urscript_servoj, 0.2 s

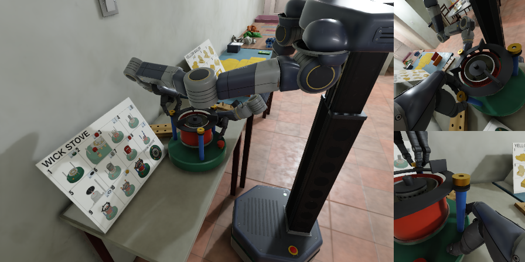R joints 59 22 -134 106 -37 -84 133, 378 -11 71, 44 41 -80, 75 -66 6, 76, tips 16 1 125, 23 92 126, 6 92 125, -10 41 66, -21 39 59. L joints 6 82 -81 30 113 -101 -110, 550 54 209, 1 0 -100, 72 69 0, 21, tips 16 -29 124, 23 -65 125, 6 -65 125, -10 -43 57, -22 -41 52. Torso joints 631. Base. Camera 265 828 700, 18 -78 -59, -98 -20 -4
servoj([1.0350, 0.3776, -2.3348, 1.8508, -0.6538, -1.4608, 2.3205]) # right
rq_move(53) # right
set_thumb([0.016, 0.001, 0.125]) # right
set_index([0.023, 0.092, 0.126]) # right
set_middle([0.006, 0.092, 0.125]) # right
set_ring([-0.010, 0.041, 0.066]) # right
set_little([-0.021, 0.039, 0.059]) # right
servoj([0.1045, 1.4325, -1.4193, 0.5249, 1.9721, -1.7590, -1.9207]) # left
rq_move(199) # left
set_thumb([0.016, -0.029, 0.124]) # left
set_index([0.023, -0.065, 0.125]) # left
set_middle([0.006, -0.065, 0.125]) # left
set_ring([-0.010, -0.043, 0.057]) # left
set_little([-0.022, -0.041, 0.052]) # left
set_torso([0.631])
set_base([0.000, 0.000, 0.0000])

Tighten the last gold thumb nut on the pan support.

servoj([1.0261, 0.3679, -2.3354, 1.8206, -0.6675, -1.4599, 2.3225]) # right
rq_move(59) # right
set_thumb([0.005, 0.002, 0.123]) # right
set_middle([0.005, 0.091, 0.126]) # right
set_ring([-0.010, 0.041, 0.065]) # right
servoj([-0.0030, 1.4535, -1.4337, 0.3656, 1.9381, -1.8721, -2.1188]) # left
rq_move(238) # left
set_thumb([0.015, -0.035, 0.123]) # left
set_index([0.024, -0.062, 0.124]) # left
set_middle([0.006, -0.062, 0.124]) # left
set_base([0.000, 0.000, -0.0001])
